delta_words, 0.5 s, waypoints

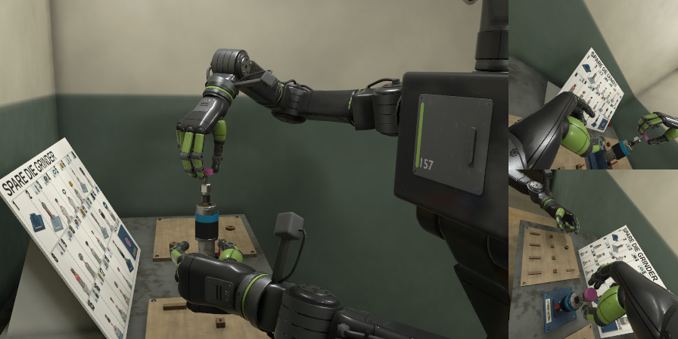R -88 190 905, 1 100 1, -53 1 -85, 38, tips 15 20 124, 24 74 126, 7 73 125, -10 40 66, -22 39 59. L -68 253 656, -15 0 99, 99 0 15, 25, tips 15 -19 124, 15 -74 125, 7 -43 74, -10 -40 66, -21 -39 59. Base. Camera 415, 0 20 98, 100 -2 0

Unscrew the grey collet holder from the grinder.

R left 1 up 4 near 1 cw 57 open 1t500500500i500501500r500500500l501500499 L right 0 tipaway 0 close 1t500501500i500499500m500500500r500500500l500500500 B499499500
